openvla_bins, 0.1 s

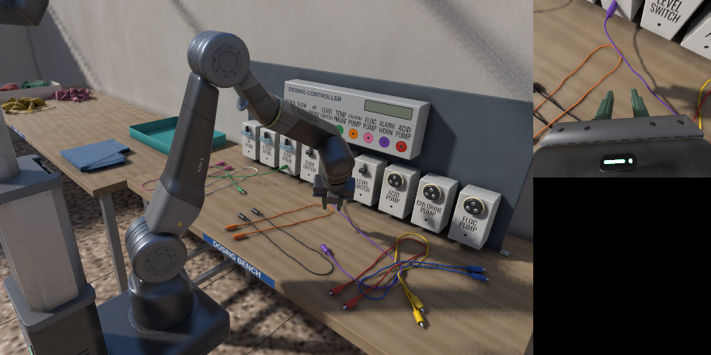R 195 83 1065, 9 59 80, 98 9 -18, 30. Base. Camera 615, 1 -90 -43

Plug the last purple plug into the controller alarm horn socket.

126 139 109 129 111 121 71 128 128 128
